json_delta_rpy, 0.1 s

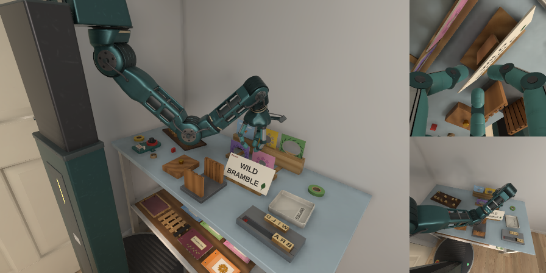R 377 -380 154, -3 5 -100, -100 -5 3, 29, tips 0 -23 153, 20 11 153, -20 11 152. Camera -330 -689 538, 72 55 -42, 62 -79 2

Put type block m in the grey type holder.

{"arm": {"position": {"x": 16.9, "y": 22.8, "z": 0.3}, "rotation": {"roll": -0.3, "pitch": -0.3, "yaw": 2.5}}}
